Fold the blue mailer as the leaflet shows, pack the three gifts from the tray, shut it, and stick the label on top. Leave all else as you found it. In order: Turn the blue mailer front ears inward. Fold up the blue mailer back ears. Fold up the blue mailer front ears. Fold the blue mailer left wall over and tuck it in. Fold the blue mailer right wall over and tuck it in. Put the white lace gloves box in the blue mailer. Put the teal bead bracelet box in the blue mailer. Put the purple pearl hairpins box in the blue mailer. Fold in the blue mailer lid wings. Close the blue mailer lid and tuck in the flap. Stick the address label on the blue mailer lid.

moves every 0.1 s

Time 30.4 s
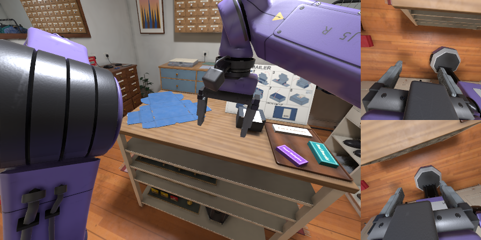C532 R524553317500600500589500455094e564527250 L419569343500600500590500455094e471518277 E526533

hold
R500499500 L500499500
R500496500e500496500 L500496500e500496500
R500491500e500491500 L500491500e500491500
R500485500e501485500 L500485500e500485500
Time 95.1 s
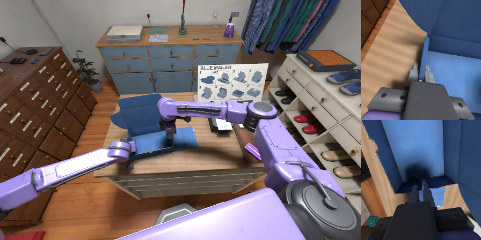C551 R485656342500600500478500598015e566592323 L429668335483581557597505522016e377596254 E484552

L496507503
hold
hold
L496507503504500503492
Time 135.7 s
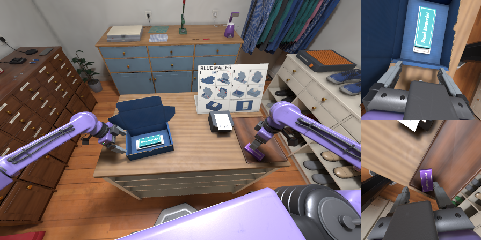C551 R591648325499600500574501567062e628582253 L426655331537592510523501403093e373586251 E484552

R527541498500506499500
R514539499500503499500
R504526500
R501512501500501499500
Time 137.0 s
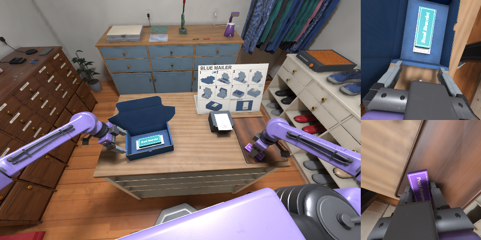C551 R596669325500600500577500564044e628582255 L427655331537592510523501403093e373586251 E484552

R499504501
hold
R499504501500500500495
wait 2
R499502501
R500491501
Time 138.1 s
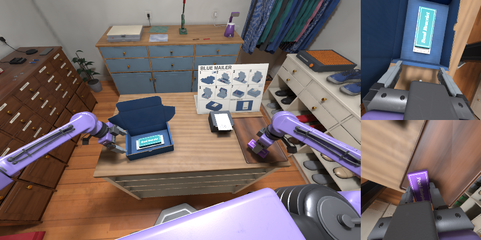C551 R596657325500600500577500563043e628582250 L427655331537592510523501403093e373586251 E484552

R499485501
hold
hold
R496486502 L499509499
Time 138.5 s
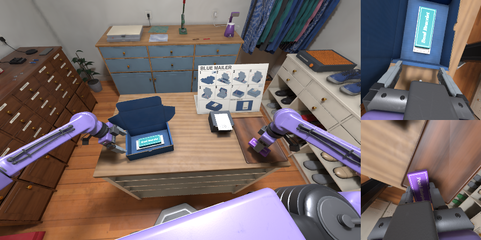C551 R596655325500600500577500563043e628582250 L427655331537592510523501403093e373586251 E484552

R490473502500498500500 L499510500
R475469504500494500500
R459477505499491500500
R441488508499487500500
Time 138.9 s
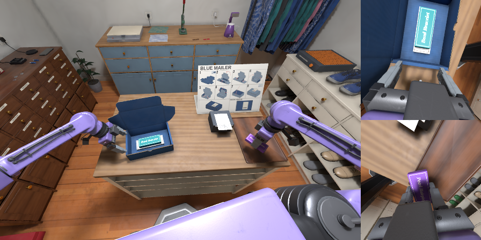C551 R587645326500600500572500569043e628581253 L426655331537592510523501403093e373586252 E484552

R430495510499484500500
R423499510500482500500
R421500509500482500500
R421501509500482501500
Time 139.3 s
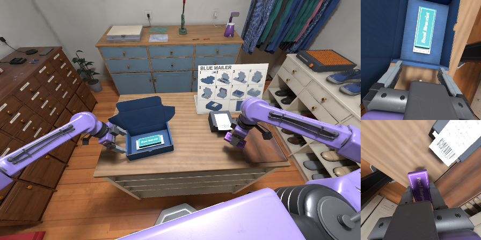C551 R560644329501600500556500583043e625578274 L426655331537592510523501403093e373586251 E484552

R421501510500482501500
R421501510500482501500
R420500510500482501500e451492566
R420500510500482501500e443495561
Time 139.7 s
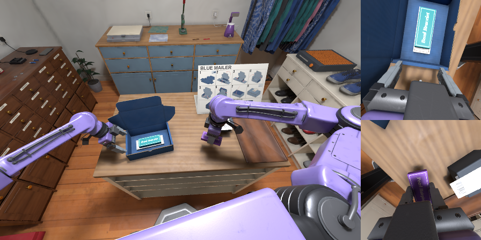C551 R532644331501600499536500593043e611574299 L427655331537592510523501403093e373586251 E484552

R420500510500482501500e439498554
R420500511500482501500e434498547
R420501510500482501500e430500540
R421501510500482501500e428501532
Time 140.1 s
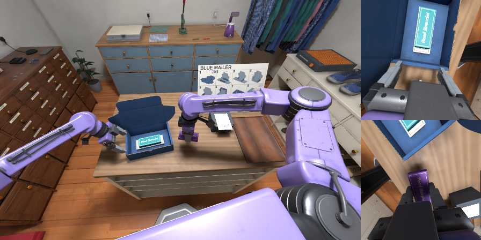C551 R504644334501600499514501599043e587573317 L427655331537592510523501403093e373586251 E484552

R421501510501482501500e429503524
R421501511501482501500e428507517
R420500511501482501500e427508510
R422500511500482501500e426508504
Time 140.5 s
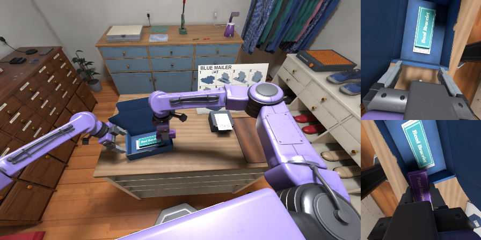C551 R476644337501600499492501600043e561575325 L427655331537592510523501403093e373586251 E484552

R427504510500483501500e431511496
R441512509500487501500e444515492
R458523507501491501500e458519491 Le501504501
R476537506501495501500e476523492
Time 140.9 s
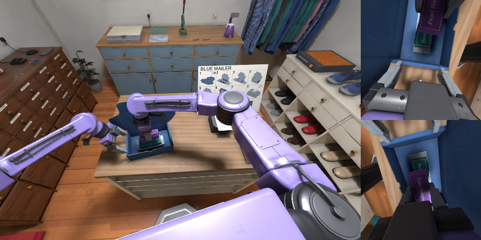C551 R457649338501600499476501597043e539580323 L427656331538592510523501403093e373586252 E484552

R489546505e486526494
R497542505e493521496
R500531504e498516497
R501517504
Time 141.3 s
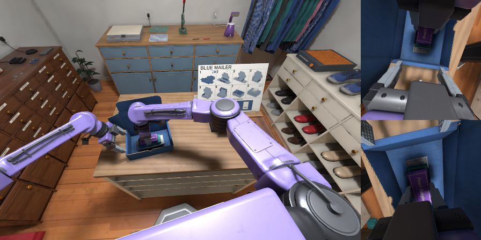C551 R455661339500600500475500597044e534587321 L427655331538592510523501403093e373587251 E484552

R500508503500500500514
hold
hold
hold
hold
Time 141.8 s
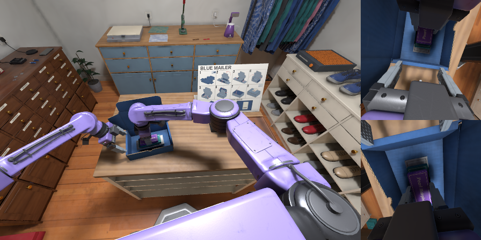C551 R455662339500600500475500597043e534588321 L426655331537592510523501403093e373587252 E484552

hold
hold
hold
R500498502
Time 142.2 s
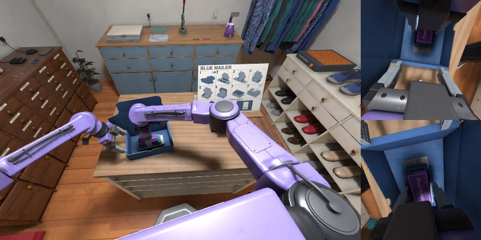C551 R455663339500600500475500597057e534589321 L427655331538592510523501403093e373587251 E484552

R500484502
R500469502
R502459503500500502500e512480506
R507460504499500504500
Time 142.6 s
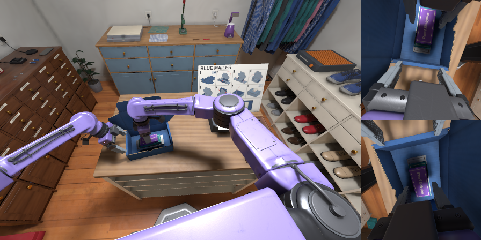C551 R456652339499600500475499597057e536584322 L427655331538592510523501403093e373587251 E484552

R518472509497500509500
R530483514495500514500
R543494518494500520500e576514504
R551497520493500524500e587522495
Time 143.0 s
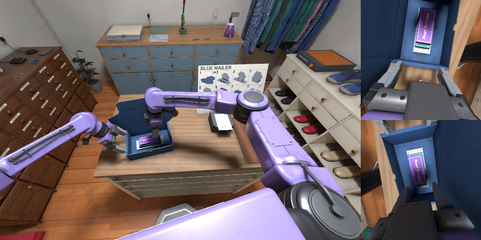C551 R467645343480598495475500597057e554582325 L427655331538592510523501403093e373586251 E484552

R555499521492500526500e588526485
R556498522492500527500e582523476
R555498521492500527500e573519470
R554497522493500526500e561516468
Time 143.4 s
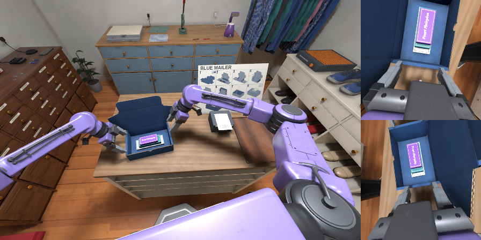C551 R487644350449585487475500597057e584590317 L427655331538592510523501403093e373586251 E484552

R547497523494500523500e543513473
R536498526495500518500e525512481
R518499534496500512500
R502500544
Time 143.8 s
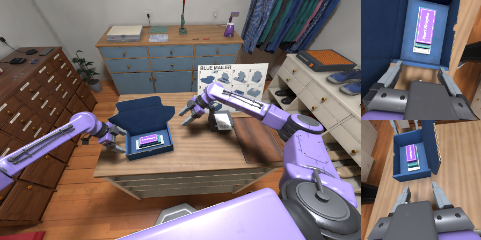C551 R499643360432571482475500597057e595595310 L426655331537592510523501403093e372586251 E484552

R489501554499500502500
R484502558
R481502549
R478502535
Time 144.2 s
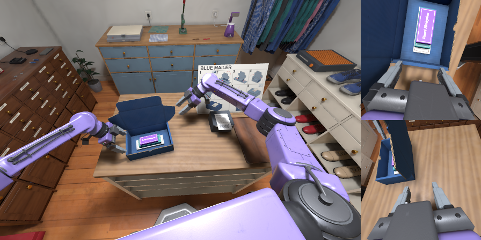C551 R495643378431570481475501597057e579595318 L427655331538592510523501403093e373586251 E484552

R474502515e469502509
R473502501
R479501496
hold
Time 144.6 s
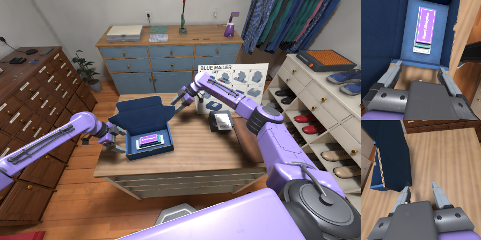C551 R487643379432571482475501597057e571596321 L427655331538592510523501403093e373586251 E484552

hold
hold
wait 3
R499502503
hold
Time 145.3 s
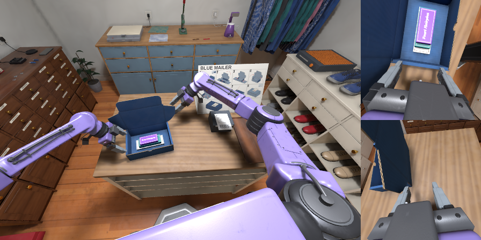C551 R486643379432571482475500597057e571596321 L427655331538592510523501403093e373586251 E484552

hold
hold
R500502496 L499511500
R502502489
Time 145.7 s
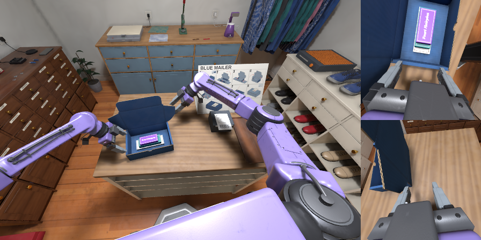C551 R486643378432571482475500597057e571596321 L427655331538592510523501403093e373586251 E484552

R504502481
R505501476
R502501472
R499501469499499500500e524503490
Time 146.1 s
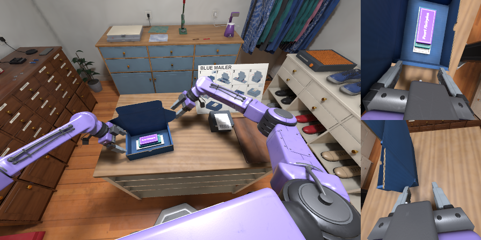C551 R488643369432571483476500597057e580595318 L427655331538592510522501403093e373586251 E484552

R493501471
R488501477
R479501488
R473501497
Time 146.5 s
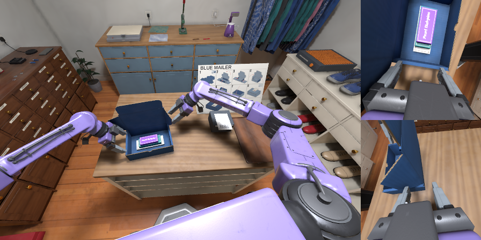C551 R483643362432571482475500597057e584596316 L426655331538592509522500402094e373586251 E484552

R468500500
R468501499
R471501498
R476501500500500500478e483503504
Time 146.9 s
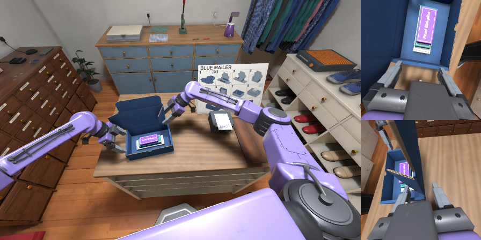C551 R474643361432571481474501597058e577596319 L427655331538592509522500402094e373586251 E484552

R481501503
R486501504
R491501504
hold
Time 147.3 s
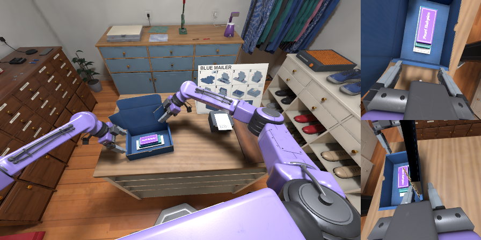C551 R469643361432571481474501597036e572597320 L427655331538592509522500403094e373587251 E484552

hold
R498502502500501500482
hold
hold
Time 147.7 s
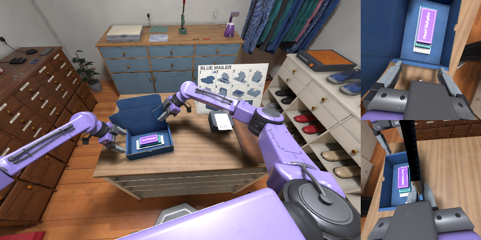C551 R469643361431570482475501597018e572597320 L427655331538592509522500403094e373587251 E484552

hold
R498502502500500500490
hold
L499511499
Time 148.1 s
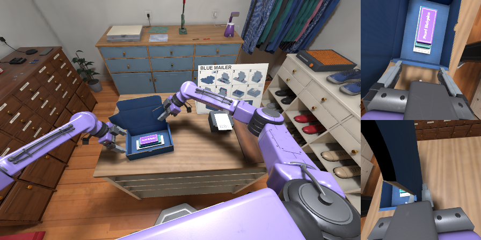C551 R469643361431570481474501597010e572597320 L426655331538592509523500403094e373587251 E484552

hold
R498501502500501499497
hold
hold
hold
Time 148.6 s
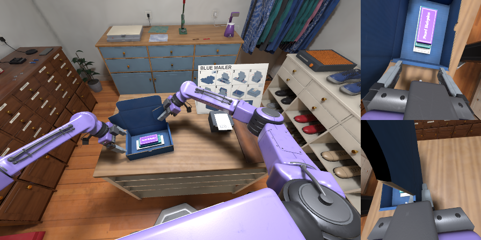C551 R469643361432570481474501597009e572597320 L426655331538592509523500403094e373586251 E484552

R500502503499502500514
R503502503498502499532
R511501502498502499500
R519501501499501499504
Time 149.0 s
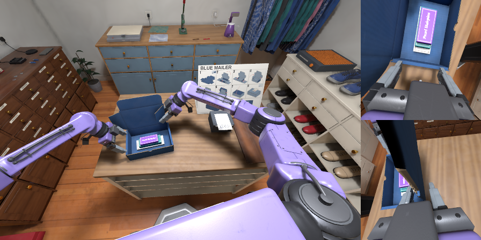C551 R472643361432571481476503597046e573597320 L427655331538592509523500403094e373586251 E484552

R530501501500501499500
R536501500501500497511e528498491 L499508499
R535501489503500493500 L499495499
R529502476504500487514 L498481499500500501493
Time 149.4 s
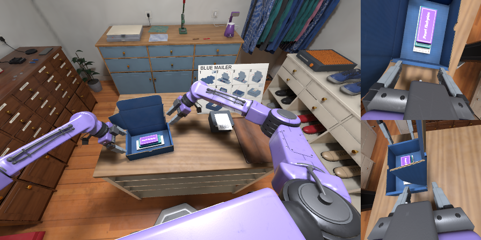C551 R484643358435574483476502597069e583595316 L427654330537592509523500403094e373586250 E484552

R522503466506500483500 L492470500501499497500
R516505463506499481518 L485468499502499491477
R506513471506499481500 L474478499502499484500
R496522482505499482505e483496509 L465486502503500478487
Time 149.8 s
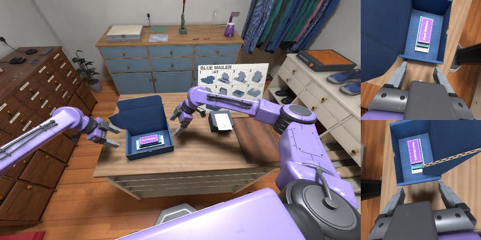C551 R489646348454588489477500597094e589589315 L421644331548587511524499403058e370583247 E484552

R490529493503499486500e477504510 L460492506504499476500
R489531499502500491500e480509507 L462494512504499478500
R494526501 L470497524503499484500
R499518500501500498500 L478498539502500491500
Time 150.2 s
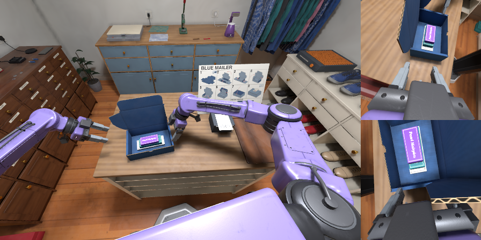C551 R486655346463592491476500597093e583591318 L408642336568571515524498403056e371587244 E484552

R502510500 L484500552e529511553
L487502559
L494504552
L503503541
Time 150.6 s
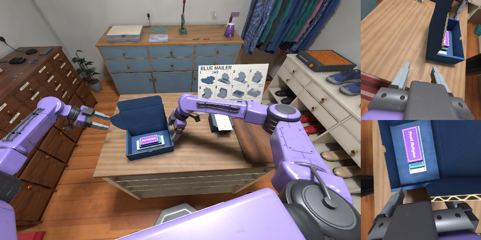C551 R486655347463592491476500597093e582591318 L404643354570570515523497403056e383590264 E484552

L516501525
L523501514
L520500506
hold
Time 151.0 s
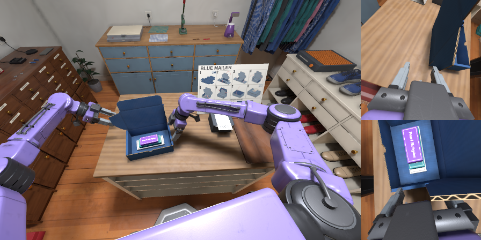C551 R486655347463592491476500597093e582591318 L410643359569570515524498403056e388590270 E484552

L502501502
L500501502
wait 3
L500501502
L500502503
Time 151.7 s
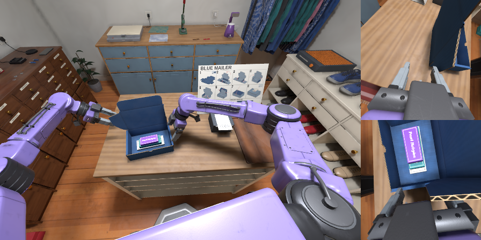C551 R486655347463592491476500597093e582591318 L410643359569571515524498403056e388590270 E484552

hold
hold
hold
L501500497499501500500
R502511500 L502500492
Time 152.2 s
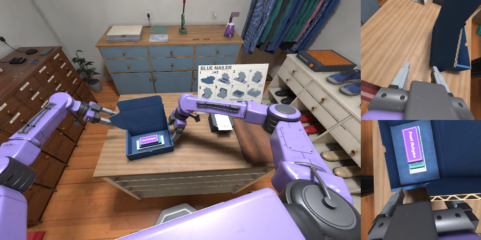C551 R486655347463592491476500597093e582591318 L411643359569571515524498403056e388590270 E484552

L504500484
L507500478500501500500
L511501474
L515500473e478501470
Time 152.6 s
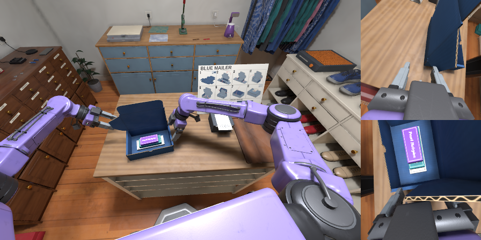C551 R486655347462592491476500597093e582591318 L413643352569571515523498403056e381589262 E484552

L519500477
L522500484
L524500498
L525500510
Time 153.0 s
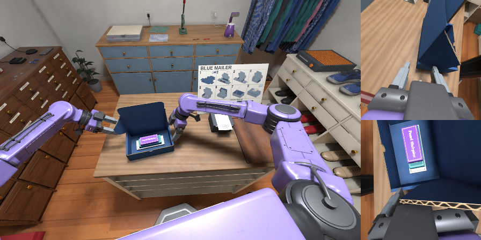C551 R486655347463592491475500597093e582591318 L420643346569571514523498403056e376589256 E484552

L527500515
L528501514
L526502511
L522501511500499500479
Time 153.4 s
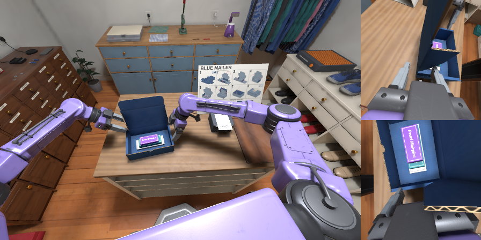C551 R486655347463592491475500597093e582591318 L429642349569571514522497402057e379589261 E484552

L515501510
L510501510
L506501507
hold
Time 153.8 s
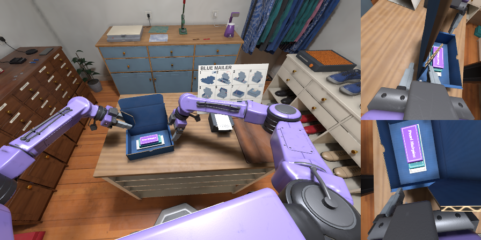C551 R486655347463592491476500597093e582591318 L434642352569571514523497403036e382589263 E484552

hold
L500501502500500500482
hold
hold
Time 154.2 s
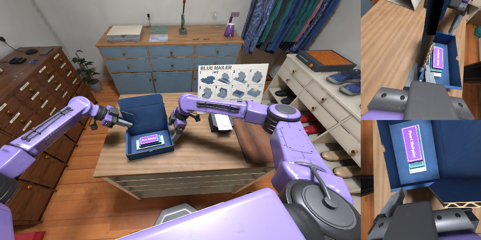C551 R486655347463592491476500597093e582591318 L434642352569571514522497403018e382589263 E484552

hold
L499501502500500500491
hold
L499501502500500500497
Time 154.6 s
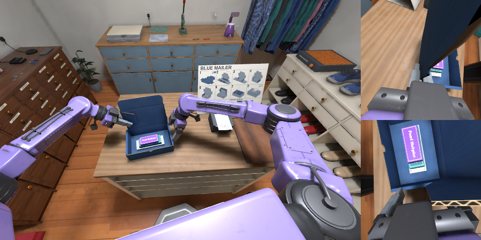C551 R486655347463592491476500597093e582591318 L434642352569571514522498403010e382589263 E484552

hold
hold
hold
L499501501499498499515
L496501499499498499534
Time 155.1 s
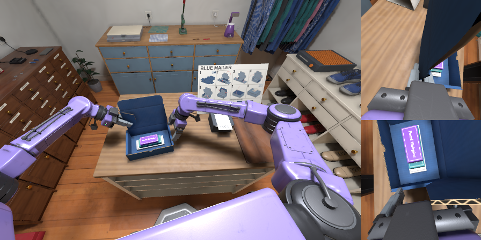C551 R486655347463592491476500597093e582591318 L434642352569571514522497403024e382589264 E484552

L490501495
L483501492e491502487
R502510500 L473500490500500501500e489500484
L467498490499500502491e490499486
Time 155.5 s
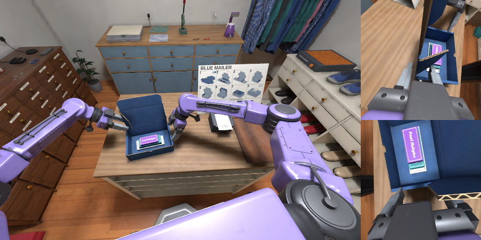C551 R486655347462592491476500597093e582591318 L428642349569571514523497403043e379589260 E484552

L469490496499500506500
L475480503499500510480
L479466512498500517500
L482457518497500522493
